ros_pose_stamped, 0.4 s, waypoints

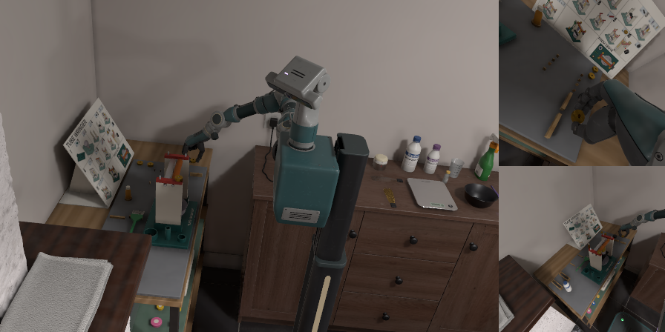R 422 -584 83, 0 0 -100, 100 4 0, 19, tips 15 29 124, 24 64 125, 6 63 125, -10 42 56, -22 42 51. Base. Camera 209 1233 1194, -1 -85 -52, -99 -5 10
pose: {position: {x: 0.4220, y: -0.5839, z: 0.0827}, orientation: {x: 0.692, y: 0.722, z: 0.001, w: 0.002}}
gripper: {position: 0.0187}
thumb: {thumb_x: 0.0152, thumb_y: 0.0295, thumb_z: 0.1241}
index: {index_x: 0.0241, index_y: 0.0637, index_z: 0.1249}
middle: {middle_x: 0.0065, middle_y: 0.0627, middle_z: 0.1253}
ring: {ring_x: -0.0102, ring_y: 0.0415, ring_z: 0.0564}
little: {little_x: -0.0220, little_y: 0.0419, little_z: 0.0510}
base: {forward: 0.0000, left: 0.0000, turn_left: 0.000}

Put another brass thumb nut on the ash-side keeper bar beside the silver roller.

pose: {position: {x: 0.4286, y: -0.5135, z: 0.1627}, orientation: {x: 0.549, y: 0.836, z: -0.009, w: 0.002}}
gripper: {position: 0.0043}
thumb: {thumb_x: 0.0152, thumb_y: 0.0415, thumb_z: 0.1211}
index: {index_x: 0.0231, index_y: 0.0577, index_z: 0.1240}
middle: {middle_x: 0.0055, middle_y: 0.0567, middle_z: 0.1233}
ring: {ring_x: -0.0098, ring_y: 0.0431, ring_z: 0.0556}
little: {little_x: -0.0216, little_y: 0.0420, little_z: 0.0509}
base: {forward: -0.0003, left: -0.0005, turn_left: 0.001}
